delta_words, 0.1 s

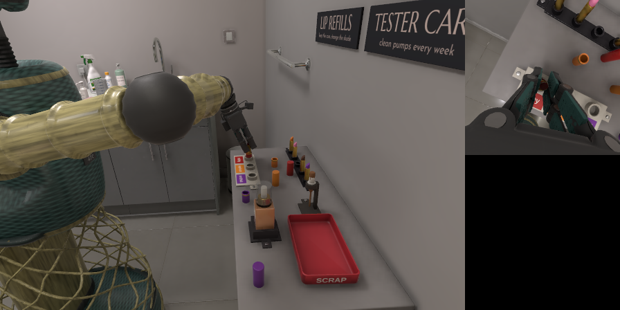R 36 407 915, 38 92 8, 22 -1 -98, 14. Camera 473, -2 44 90, 100 5 0

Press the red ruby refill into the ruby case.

R right 2 down 20 close 14
